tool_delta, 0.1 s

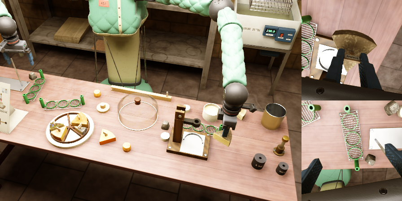R -672 868 1186, 0 100 0, -100 0 6, 110. L 316 901 756, 0 100 0, -18 0 -98, 26. Base. Camera 1093, 0 69 72, 100 -1 0

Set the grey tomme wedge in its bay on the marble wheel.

R500500500500500500500 L446522498500500510498 B500500500
